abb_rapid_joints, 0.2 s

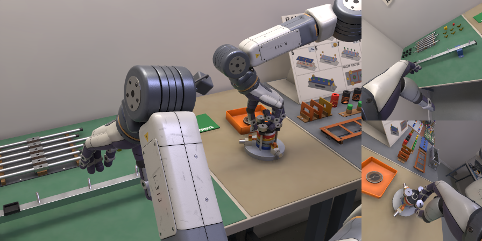R joints 108 5 -114 76 -61 110 9, 502 -59 98, 0 0 -100, -57 -82 0, 28, tips 15 25 124, 24 68 125, 6 68 125, -10 39 65, -22 39 58. L joints 23 78 16 115 81 -97 22, 438 446 241, 0 0 -100, -100 0 0, 96, tips 15 12 123, 21 -106 124, 4 -106 125, -13 -107 122, -28 -104 102. Torso joints 628. Base. Camera -7 771 665, 61 -62 -50, -72 -70 -1
T_ROB_R: MoveAbsJ [108.0,4.9,-114.1,76.0,-60.6,110.3,8.8], vmax, fine, tool0;
T_ROB_R: g_MoveTo 27.8;
T_ROB_R: Set_thumb [14.8,25.3,124.0];
T_ROB_R: Set_index [23.8,67.9,125.0];
T_ROB_R: Set_middle [6.3,68.2,125.4];
T_ROB_R: Set_ring [-9.7,39.3,65.3];
T_ROB_R: Set_little [-21.7,39.4,58.4];
T_ROB_L: MoveAbsJ [23.1,78.5,16.3,115.1,80.8,-96.7,21.6], vmax, fine, tool0;
T_ROB_L: g_MoveTo 96.0;
T_ROB_L: Set_thumb [15.0,12.0,123.1];
T_ROB_L: Set_index [21.1,-105.7,124.2];
T_ROB_L: Set_middle [4.0,-106.2,125.3];
T_ROB_L: Set_ring [-12.5,-106.9,121.5];
T_ROB_L: Set_little [-28.1,-104.4,102.2];
Set_torso [628.5];
Set_base [0.0,0.0,0.0];

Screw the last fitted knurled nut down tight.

T_ROB_R: MoveAbsJ [111.3,5.6,-114.5,87.4,-73.8,106.6,-11.5], vmax, fine, tool0;
T_ROB_R: g_MoveTo 27.9;
T_ROB_R: Set_thumb [15.0,25.1,124.1];
T_ROB_R: Set_index [23.8,68.4,125.0];
T_ROB_R: Set_middle [6.3,68.4,125.4];
T_ROB_R: Set_ring [-9.7,40.3,65.8];
T_ROB_R: Set_little [-21.5,39.4,58.4];
Set_base [-0.1,-0.1,0.0];
